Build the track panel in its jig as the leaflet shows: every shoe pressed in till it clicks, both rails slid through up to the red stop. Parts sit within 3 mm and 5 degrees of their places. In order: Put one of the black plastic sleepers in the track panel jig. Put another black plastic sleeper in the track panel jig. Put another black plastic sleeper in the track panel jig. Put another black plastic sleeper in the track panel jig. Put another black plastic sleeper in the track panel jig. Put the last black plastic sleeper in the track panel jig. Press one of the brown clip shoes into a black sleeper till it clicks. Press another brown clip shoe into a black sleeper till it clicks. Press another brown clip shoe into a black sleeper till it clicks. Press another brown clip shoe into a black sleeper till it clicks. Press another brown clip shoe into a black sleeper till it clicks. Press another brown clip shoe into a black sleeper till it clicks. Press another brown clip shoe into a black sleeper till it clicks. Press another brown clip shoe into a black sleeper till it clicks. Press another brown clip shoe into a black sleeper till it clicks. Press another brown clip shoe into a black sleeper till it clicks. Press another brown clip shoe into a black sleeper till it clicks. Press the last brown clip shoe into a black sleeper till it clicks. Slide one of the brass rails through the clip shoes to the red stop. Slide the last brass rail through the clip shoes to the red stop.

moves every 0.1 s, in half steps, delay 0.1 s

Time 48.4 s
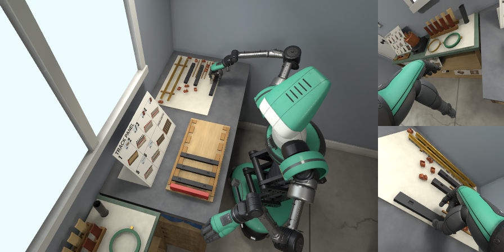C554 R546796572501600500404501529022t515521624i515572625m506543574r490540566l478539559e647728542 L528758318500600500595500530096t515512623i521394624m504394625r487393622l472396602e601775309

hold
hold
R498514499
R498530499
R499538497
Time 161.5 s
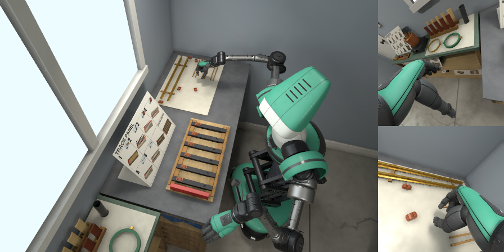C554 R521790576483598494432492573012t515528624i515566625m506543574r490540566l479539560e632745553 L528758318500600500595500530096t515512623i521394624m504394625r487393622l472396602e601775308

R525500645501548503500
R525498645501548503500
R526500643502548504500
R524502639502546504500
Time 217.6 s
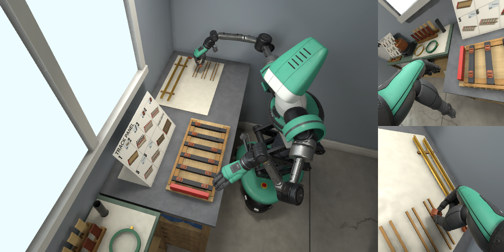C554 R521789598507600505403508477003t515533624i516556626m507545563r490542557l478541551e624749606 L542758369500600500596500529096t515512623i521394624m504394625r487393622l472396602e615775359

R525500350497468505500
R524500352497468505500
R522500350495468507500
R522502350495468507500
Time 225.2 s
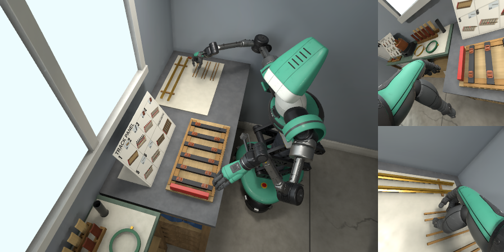C554 R513789599487599494439497579016t516525624i515569625m506543574r490540566l479540559e618751606 L543758369500600500596500529096t515512623i521394624m504394625r487393622l472396602e615775359

R471500638501562503500
R471500638501562503500
R472504633501560503500
R476514617501550503500
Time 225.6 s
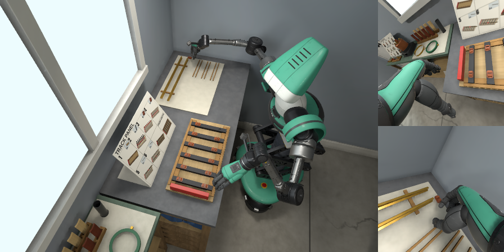C554 R508789627484599499478497598016t516525624i515569625m506543574r490540566l479540559e608754604 L542758369500600500596500529096t515512623i521394624m504394625r487393622l472396602e615775359

R479526595502538504500
R484530562503522502500
R490528532
R495518511502502501500
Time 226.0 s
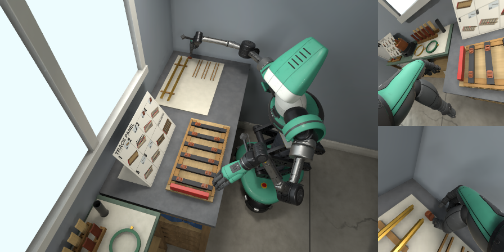C554 R505794645483598503501497600016t516525624i515569625m506543574r490540566l479540559e597757599 L542758369500600500596500529096t515512623i521394624m504394625r487393622l472396602e615775359

hold
hold
hold
R498514499499498497500e498496499
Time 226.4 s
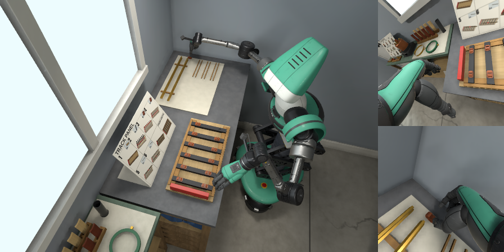C554 R504796646482598504502496600016t516525624i515569625m506543574r490540566l479540559e596758599 L542758369500600500596500529096t515512623i521394624m504394625r487393622l472396602e615775359

R497530501499496494500
R497538501499496494500
R497538501498496496500
R497532501
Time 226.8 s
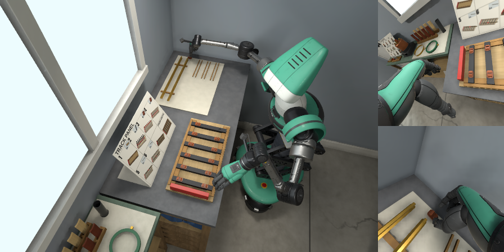C554 R504801646485599503499497600016t516525624i515569625m506543574r490540566l479540559e595758598 L542758369500600500596500529096t515512623i521394624m504394625r487393622l472396602e615775359

R497526501
R497520501
R497514501
hold
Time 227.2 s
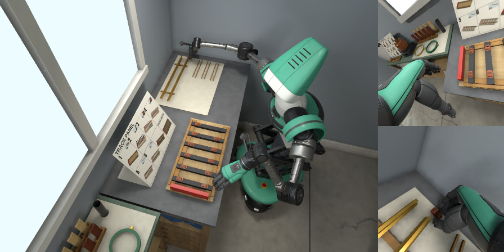C554 R503807646486599502499498600016t516525624i515569625m506543574r490540566l479540559e594759598 L542758369500600500596500529096t515512623i521394624m504394625r487393622l472396602e615775359

hold
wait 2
Rt499503500i499497500
Rt500505500i500495500
Rt500505500i500495500
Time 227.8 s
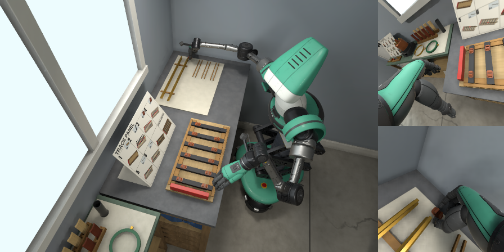C554 R503807646486599502499498600014t515526624i515567626m506543574r490540566l479540559e594760598 L542758369500600500596500529096t515512623i521394624m504394625r487393622l472396602e615775359

Rt500505500i500494500
Rt499504500i500495500
Rt500504500i501494500
Rt500503499i500496499
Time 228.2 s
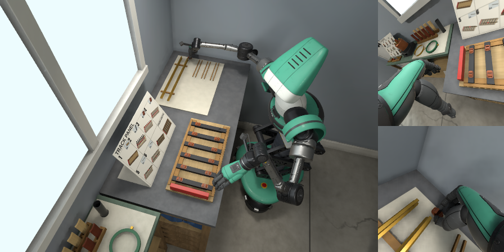C554 R503807646486599502499498600007t515531625i515562626m506543574r490540566l479540559e594760598 L542758369500600500596500529096t515512623i521394624m504394625r487393622l472396602e615775359

Rt501507498i501493498m500500498r500500498l500500499
Rt501509497i501491497m500500497r500500497l500500497
Rt502512497i502489497m500500497
Ri502488496m500500497r500500497l501500498
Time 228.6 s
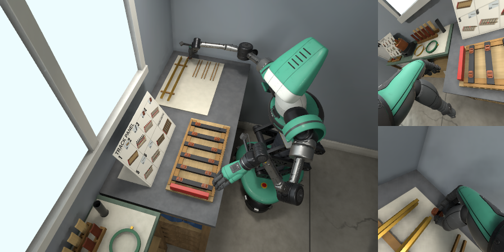C554 R503807646486599502499498600004t515532624i516560626m506544572r490540564l479540557e594760598 L542758369500600500596500529096t515512623i521394624m504394625r487393622l472396602e615775359

R501496498t502511497m500500497r500500497l501501498
R500494500t501509497i501491497m500500497l500501498
R502488501t501506499i500495499m500500497r500500497l500500498
R502482501t501505499i500497499m500500497r500501498l500500498
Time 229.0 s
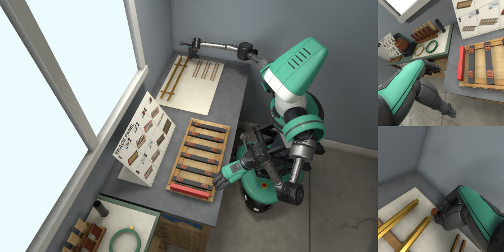C554 R503806646486599502499498600002t515534624i516558625m506544569r490540561l479540555e594759598 L542758369500600500596500529096t515512623i521394624m504394625r487393622l472396602e615775359

R500478500
R500478500
R500486500t502505499l500500501
hold
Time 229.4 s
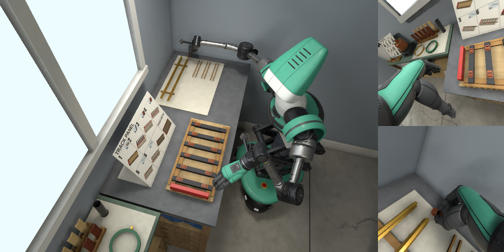C554 R503802646486599502499498600003t515533624i516559625m506544566r490541559l479540553e594759598 L542758369500600500596500529096t515512623i521394624m504394625r487393622l472396602e615775359

hold
hold
R503476495
R506454485500498500500
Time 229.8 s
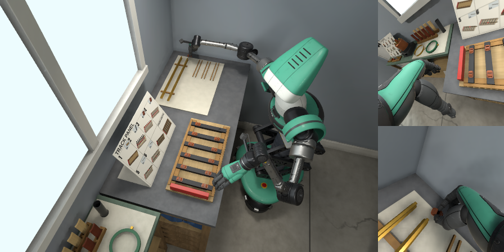C554 R503802646486599502499498600003t516534624i516559625m506544566r490541559l478540554e594759598 L542758369500600500596500529096t515512623i521394624m504394625r487393622l472396602e615775359

R508436460500488500500
R510438432501474498500
R513456402503454499500i501495498
R517480379503440499500t501507498i501494498l500500499
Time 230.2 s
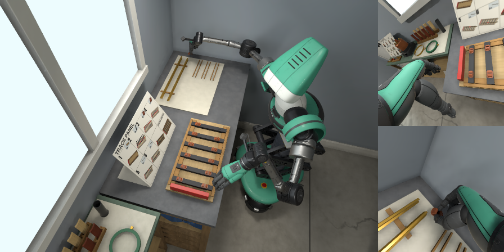C554 R505790636486599502487497599003t516534624i516559625m506544566r490541559l478540554e598756600 L542758369500600500596500529096t515512623i521394624m504394625r487393622l472396602e615775359

R520498364501432498500t501508498i501493498m500501499r500501499l500501499
R520500361501430498500t501509497i501492498m500501498r500501498l500501498
R521502359501428498500t501510497i501490497m500501498
R522500360503428499500t502511496i502489496m500500498r499501498
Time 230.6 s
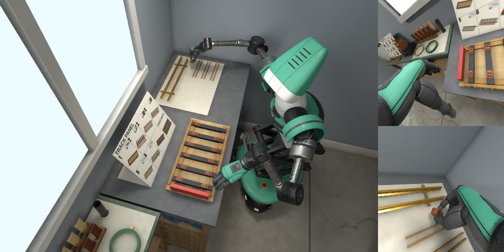C554 R508789609487599497444495583003t516534624i516559625m506545565r490542558l478541552e612753605 L542758369500600500596500529096t515512623i521394624m504394625r487393622l472396602e615775359

R525500360502428501500l500500499
R526500358500430500500
R529502358500430500500i501490497m500500499e517500504
R530500356502430501500
